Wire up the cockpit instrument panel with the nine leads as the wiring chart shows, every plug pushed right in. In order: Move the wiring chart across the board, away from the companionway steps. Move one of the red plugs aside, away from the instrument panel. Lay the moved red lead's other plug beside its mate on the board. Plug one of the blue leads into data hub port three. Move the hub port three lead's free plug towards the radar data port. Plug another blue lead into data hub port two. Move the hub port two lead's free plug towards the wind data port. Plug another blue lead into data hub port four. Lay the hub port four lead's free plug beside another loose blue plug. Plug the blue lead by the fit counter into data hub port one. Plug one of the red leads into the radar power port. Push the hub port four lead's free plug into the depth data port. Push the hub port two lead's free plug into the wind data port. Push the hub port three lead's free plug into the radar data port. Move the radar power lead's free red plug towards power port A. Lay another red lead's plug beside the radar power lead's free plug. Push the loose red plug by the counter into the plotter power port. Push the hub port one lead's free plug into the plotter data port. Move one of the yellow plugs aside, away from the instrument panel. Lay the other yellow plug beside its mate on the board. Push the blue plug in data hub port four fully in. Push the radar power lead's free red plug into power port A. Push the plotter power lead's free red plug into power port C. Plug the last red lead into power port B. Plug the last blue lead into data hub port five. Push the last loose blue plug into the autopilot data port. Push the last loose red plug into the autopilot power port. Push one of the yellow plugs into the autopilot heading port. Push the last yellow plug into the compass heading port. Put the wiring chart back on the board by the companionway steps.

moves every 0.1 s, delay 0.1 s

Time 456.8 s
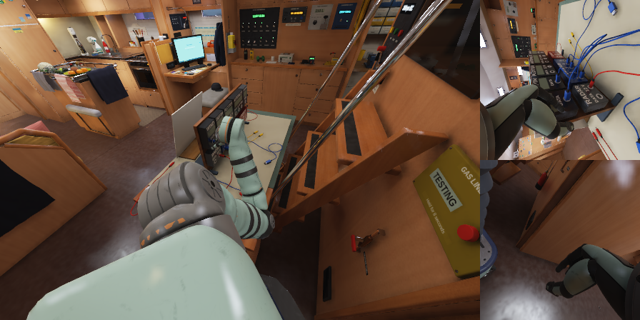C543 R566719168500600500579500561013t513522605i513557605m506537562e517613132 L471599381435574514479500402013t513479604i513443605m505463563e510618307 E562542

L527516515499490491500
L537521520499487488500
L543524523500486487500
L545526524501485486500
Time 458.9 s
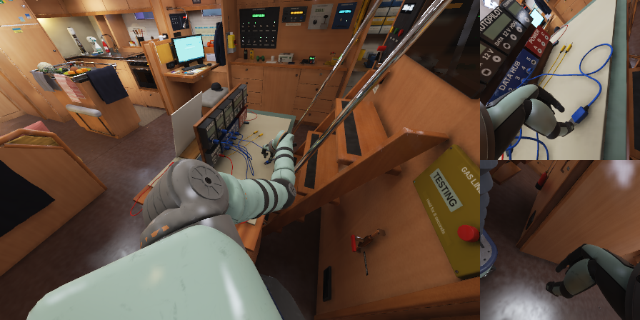C543 R565719168500600500579500561013t513522605i513557605m506537562e517613131 L532648410496600497552500415013t513479604i513443605m505463563e525600319 E562542

L502504502
L505509504
L506512504
L506513504
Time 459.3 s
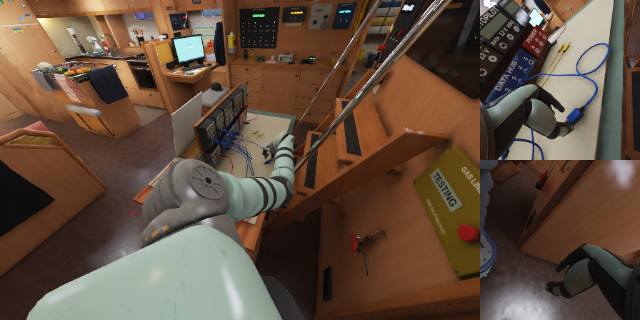C543 R565719168500600500579500561013t513522605i513557605m506537562e517613131 L533651411495600497553500415013t513479604i513443605m505463563e524600321 E562542

L503511503
L500507501
L500503499
hold
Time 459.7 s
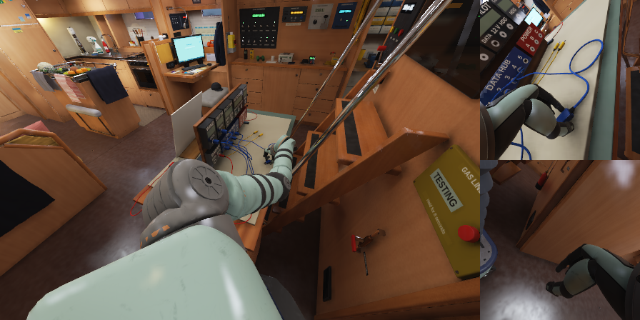C543 R565719168500600500579500561013t513522605i513557605m506537562e517613131 L535656412495600497553500415013t513479604i513444605m505463563e522599325 E562542

hold
Lt500496500i500503500m500500499
Lt501491498i501509498m500500497
Lt501485496i502514496
Lt501485495i502515495m500500497
